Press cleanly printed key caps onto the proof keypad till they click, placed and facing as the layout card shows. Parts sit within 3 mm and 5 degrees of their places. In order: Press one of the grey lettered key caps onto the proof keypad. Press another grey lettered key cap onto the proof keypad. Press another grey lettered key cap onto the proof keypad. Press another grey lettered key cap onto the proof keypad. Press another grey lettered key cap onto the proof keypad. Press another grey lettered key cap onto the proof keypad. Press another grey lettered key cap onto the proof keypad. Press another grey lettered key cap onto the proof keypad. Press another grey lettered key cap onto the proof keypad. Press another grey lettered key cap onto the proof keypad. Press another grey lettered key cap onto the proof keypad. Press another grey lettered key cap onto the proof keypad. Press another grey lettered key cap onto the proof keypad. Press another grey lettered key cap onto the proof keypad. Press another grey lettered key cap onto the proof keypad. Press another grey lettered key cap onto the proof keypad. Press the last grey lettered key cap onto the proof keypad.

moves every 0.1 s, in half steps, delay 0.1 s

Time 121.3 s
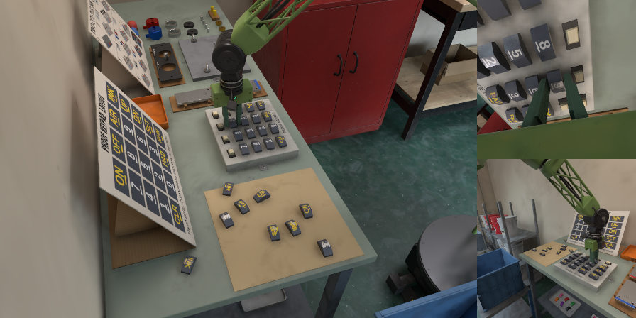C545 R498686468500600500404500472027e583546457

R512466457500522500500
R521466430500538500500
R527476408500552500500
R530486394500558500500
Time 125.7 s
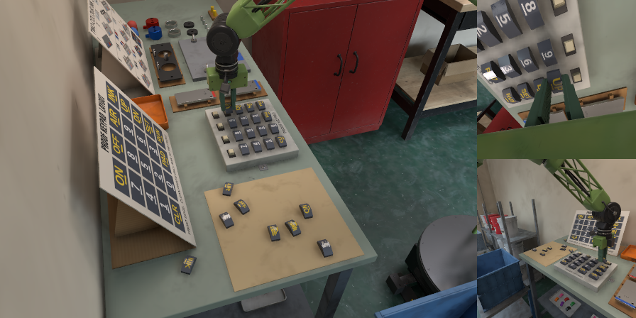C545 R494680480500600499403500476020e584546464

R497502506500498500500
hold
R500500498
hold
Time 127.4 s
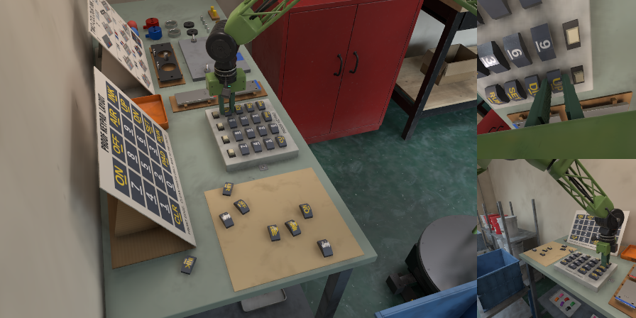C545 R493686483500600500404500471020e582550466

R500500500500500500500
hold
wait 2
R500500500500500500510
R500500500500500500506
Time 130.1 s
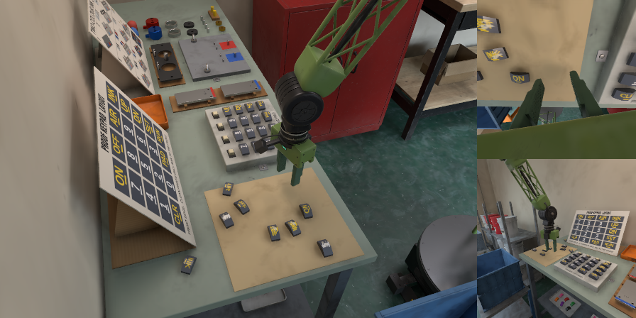C545 R536682407500600501451499587048e600522416

R536526433500534498500
R522514462500520498500
R509506485498508500500
hold
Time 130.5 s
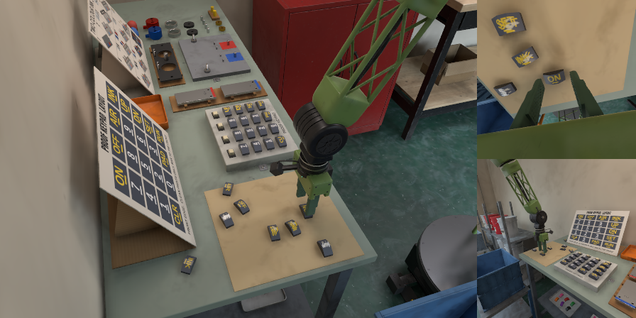C545 R544687392500600501475499597048e601524405

hold
R500500500500500500500
hold
hold
R502510500
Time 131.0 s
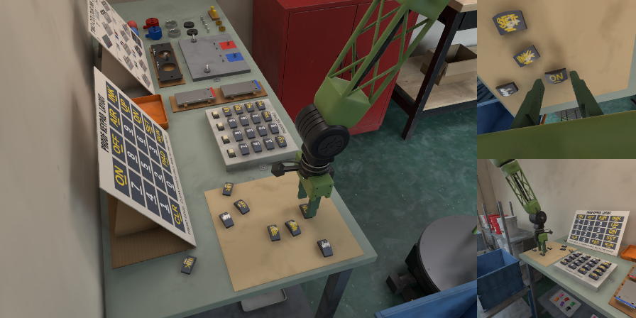C545 R544687391500600500476500597048e601524405

R502520500
R500524500
R500522500
R500514500
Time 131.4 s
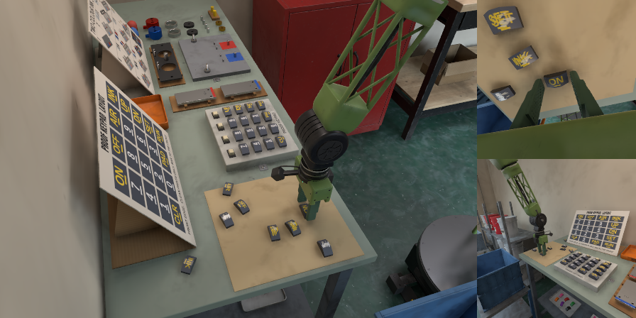C545 R545691391500600500476500597048e599526404

R500508500500500500482
hold
hold
hold
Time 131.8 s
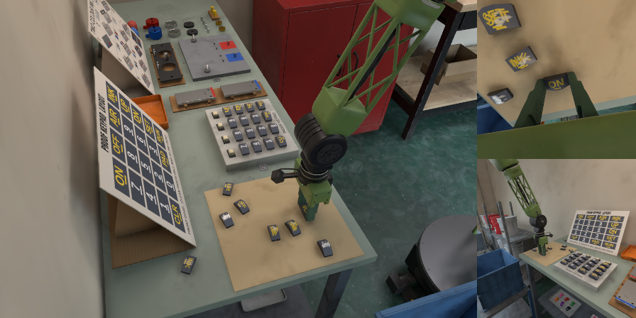C545 R545693391500600500476500597040e598528404

R498498502
R487480513
R471458529
R445442555500498500500
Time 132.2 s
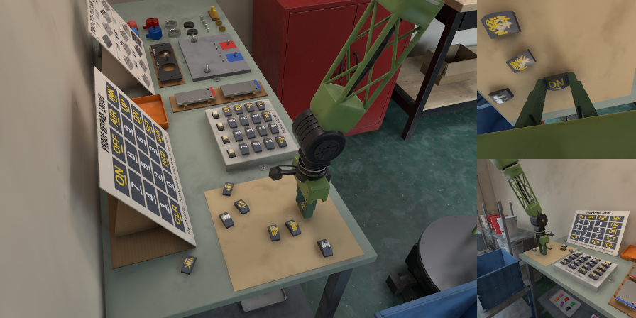C545 R543690393500600500476500597040e598527405

R421440575
R409454588500498500500
R405468591500496500500
R403488593
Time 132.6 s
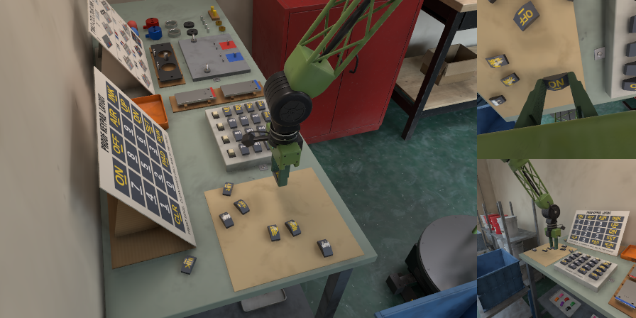C545 R526678410500600500474500597040e598524417

R403500591500498500500
R407508590502496502500
R414512584502496502500
R436512562
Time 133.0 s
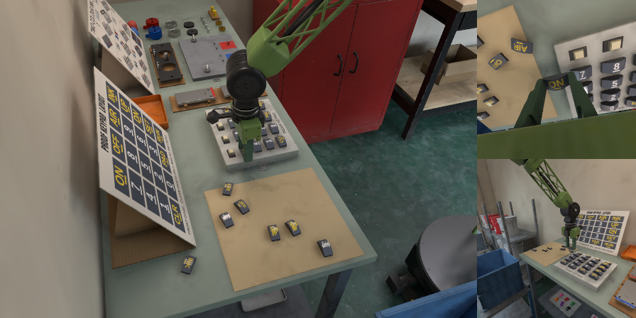C545 R505678430501600500472500596040e590534431

R458510538
R480504516
hold
hold
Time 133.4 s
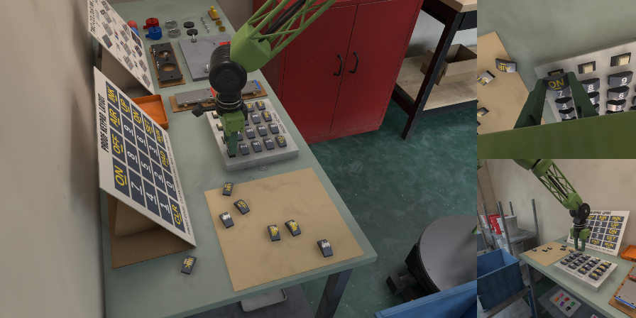C545 R497680437500600500471500596040e585541437

hold
R500510500
R502520498
R502524498
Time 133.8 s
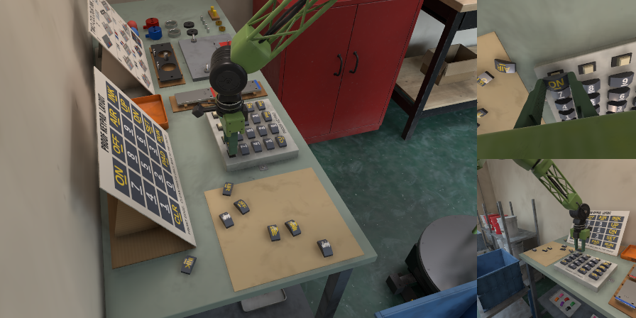C545 R497681437500600500471500596040e584542437

R500520500
R500518500
R498518500
R500516500
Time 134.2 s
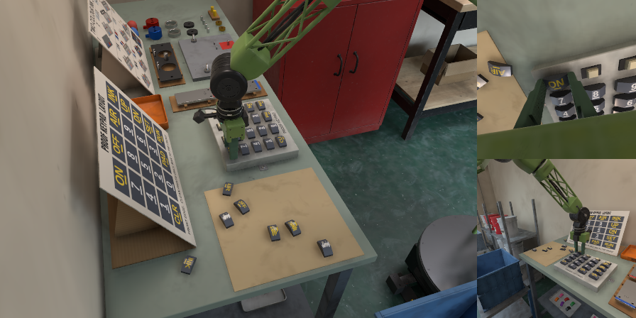C545 R498685437500600500471500596040e583544437

R498516500
R498508500
R498498500
R498496500
hold
